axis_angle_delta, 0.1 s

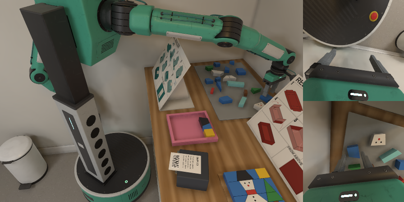R 476 -832 919, -1 1 -100, -88 48 1, 48. L 85 241 467, -1 0 -100, -64 76 0, 110. Base. Camera -564 -813 1593, 63 45 -63, 55 -83 -5

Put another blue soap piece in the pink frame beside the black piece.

right position: -0.1 -0.1 -0.1; rotation: -0.88 -0.18 -0.43 0.2
left position: 0.0 0.0 0.0
base: 0.0 0.0 0.0
